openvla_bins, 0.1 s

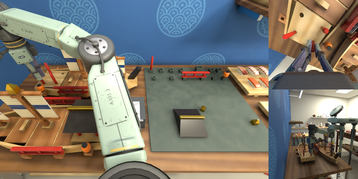R -434 -63 582, -1 68 73, 49 64 -59, 9. Base. Head 0 46. Camera 490, 0 -70 -72

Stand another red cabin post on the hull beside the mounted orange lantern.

128 128 128 128 128 128 47 128 128 128 128 128
